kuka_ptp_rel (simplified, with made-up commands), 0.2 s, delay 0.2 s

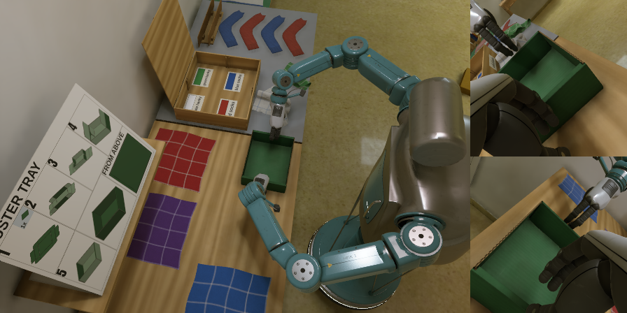R joints 95 49 -98 86 -58 59 114, 519 -206 95, 0 0 -100, 0 100 0, 28, tips 15 25 124, 21 68 125, 4 68 125. L joints 81 30 -82 82 101 -58 -47, 521 57 61, -1 -2 -100, 0 100 -2, 28, tips 15 -26 124, 21 -68 125, 4 -68 125. Torso joints 252. Base. Camera 467 628 1256, 13 -50 -85, -97 -25 0

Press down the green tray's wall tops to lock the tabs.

R: PTP_REL {A1 0.03, A2 0.06, A3 -0.01, A4 0.12, A5 -0.04, A6 -0.03, A7 0.07}
R: GRIP(28.6)
L: PTP_REL {A1 -3.24, A2 1.58, A3 3.36, A4 0.81, A5 3.67, A6 2.09, A7 -4.03}
L: GRIP(27.7)
